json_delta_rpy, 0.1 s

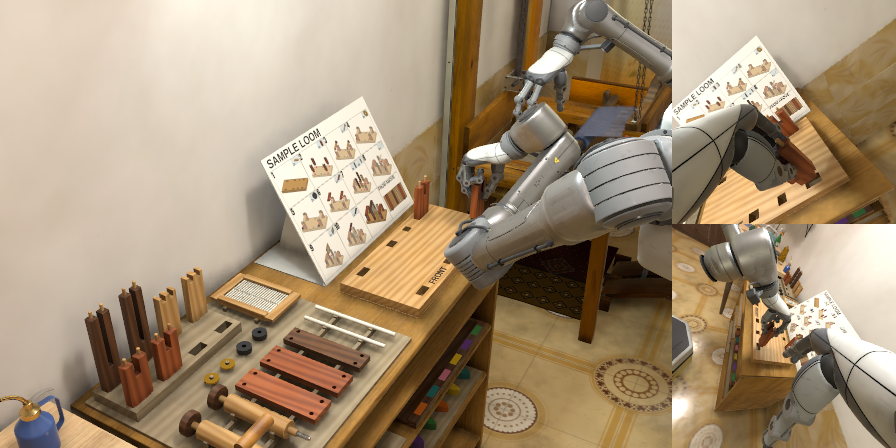R 648 -271 1002, 0 0 -100, 13 99 0, 104, tips 9 -10 133, 26 112 135, 6 113 135, -10 43 72. L 618 -43 876, 8 3 -100, -92 -39 -9, 11, tips 16 -36 134, 26 -63 135, 7 -63 135, -11 -47 60. Base. Camera -424 1069 1678, 71 -49 -51, -58 -82 -2

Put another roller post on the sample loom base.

{"left": {"position": {"x": 0.2, "y": -0.3, "z": -4.5}, "rotation": {"roll": 0.0, "pitch": 0.0, "yaw": -0.2}, "grip": 0.00}}
